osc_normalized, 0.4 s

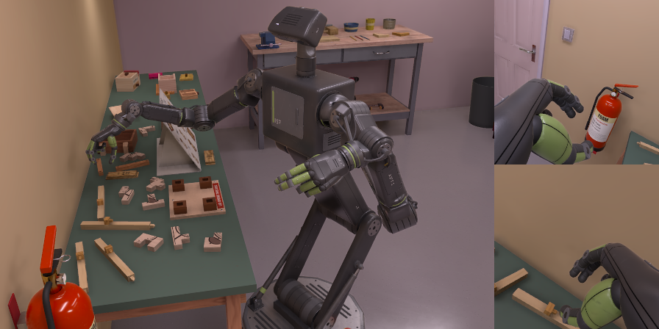R 584 -475 195, 25 20 -95, 95 -25 19, 42, tips 15 18 124, 24 75 125, 6 75 125, -10 40 66, -22 39 60. L 427 391 423, 50 -65 -57, -86 -44 -25, 41, tips 15 -18 124, 24 -75 125, 7 -75 125, -10 -40 66, -21 -39 60. Base. Camera 1054 1139 952, -51 -74 -44, -81 58 -3

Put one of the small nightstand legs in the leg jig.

[0.097, -0.310, -0.460, 0.015, 0.254, -0.147, 0.12, 0.000, 0.000, 0.000, 0.000, 0.000, 0.000, 0.000, 0.000, 0.000, 0.000, 0.000, 0.000, 0.000, 0.000, 0.000, 0.000, 0.000, 0.000, 0.000, 0.000, 0.000, 0.14, 0.000, 0.000, 0.000, 0.000, 0.000, 0.000, 0.000, 0.000, 0.000, 0.000, 0.000, 0.000, 0.000, 0.000, 0.000, 0.000, 0.000, 0.000]
